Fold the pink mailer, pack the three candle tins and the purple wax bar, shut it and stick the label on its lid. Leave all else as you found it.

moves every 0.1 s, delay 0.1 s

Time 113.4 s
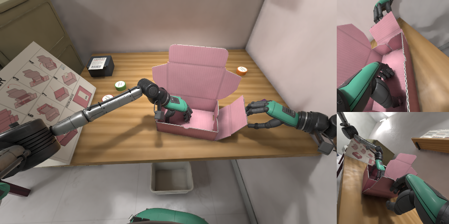C550 R572612328443578525438439549028t515525625i521568625m504568625r487569622l472571609e595596228 L510631342501600502402501480062t515494624i521417625m504417625r487415622l472413609e419579289 E508545

R473499509505492500500 Lt500494500i500501500
R473501509506492500500 Lt500492500m500501500
R474502509505493499500 Li500502500
R478502509503495498500
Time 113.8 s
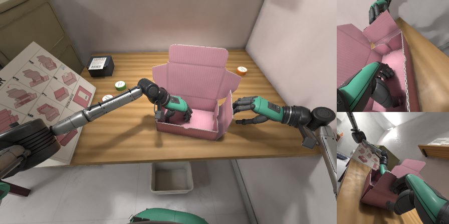C550 R562611331440576524433436538028t515525625i521568625m504568625r487569622l472571609e591597234 L510631342500600502402501480062t515494624i521417625m504417625r487415622l472413609e419579289 E508545

R481502507500497497500 Lt500493501i500501501m500500501
R483503506499498496500 Lt500494501
R483504506499498495500 Lt500495500
R482507506498498493500
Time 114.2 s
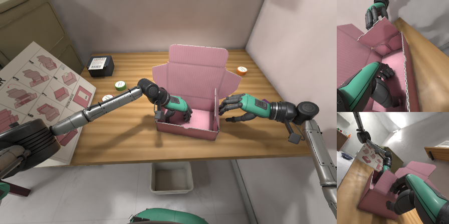C550 R553611333442578523428437531027t515525625i521566625m504568625r487569622l472571609e589598237 L510630342501600502402501480062t515494624i521417625m504417625r487415622l472413609e419579289 E508545

R483509505497497491500i501505501 Lt500493500
R489508504i501507502 Lt500493500
R495505503i501507502 Lt500494501
Lt500495501i499500500
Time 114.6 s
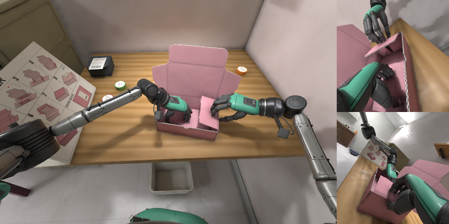C550 R547613335449584519422445529027t515525625i521567625m504568625r487569622l472571609e589597240 L510631342501600502402502480062t515494624i521417625m504417625r487415622l472413609e419579289 E508545

Lt500496501
hold
R500504504500500497500t500501499i499498500m500501501
R499505507500501492500i499497499 Lm500499500
